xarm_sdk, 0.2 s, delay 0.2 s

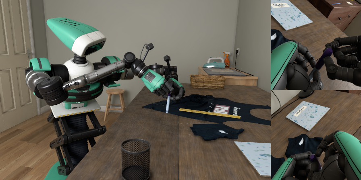R 614 237 929, 3 80 -60, 96 -19 -21, 4, tips 18 32 106, 18 60 108, 6 43 65, -10 41 58, -21 40 52. L 608 229 884, 19 -81 -55, -95 -30 12, 1, tips 17 -35 106, 19 -56 107, 7 -45 62, -10 -43 55, -22 -42 51. Camera 1253 -369 1114, -82 54 -21, 55 83 0
right.set_servo_cartesian([614.3, 236.7, 928.9, -160.9, -50.8, 63.8])
right.set_gripper_position(38)
right.move_thumb(17.9, 32.5, 106.4)
right.move_index(18.2, 60.0, 108.5)
right.move_middle(6.3, 43.4, 64.6)
right.move_ring(-9.5, 40.6, 57.9)
right.move_little(-21.1, 39.7, 52.4)
left.set_servo_cartesian([607.8, 228.8, 884.2, 167.9, -55.5, -62.1])
left.set_gripper_position(12)
left.move_thumb(17.5, -34.6, 105.8)
left.move_index(18.6, -56.4, 107.2)
left.move_middle(6.6, -45.5, 61.9)
left.move_ring(-10.1, -43.0, 55.4)
left.move_little(-22.1, -42.1, 50.6)

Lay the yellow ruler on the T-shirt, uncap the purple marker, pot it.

right.set_servo_cartesian([615.2, 237.7, 930.4, -160.8, -50.7, 63.7])
right.set_gripper_position(0)
right.move_thumb(17.9, 39.4, 103.1)
right.move_index(19.3, 51.0, 104.2)
right.move_middle(6.3, 44.4, 62.6)
right.move_ring(-10.7, 42.7, 55.6)
right.move_little(-21.4, 41.6, 50.8)
left.set_servo_cartesian([607.9, 228.8, 884.2, 167.9, -55.4, -62.2])
left.set_gripper_position(1)
left.move_thumb(18.3, -42.0, 102.1)
left.move_index(19.6, -49.4, 103.1)
left.move_middle(6.6, -45.5, 61.8)
left.move_ring(-10.5, -43.0, 55.8)
left.move_little(-21.5, -41.6, 50.7)
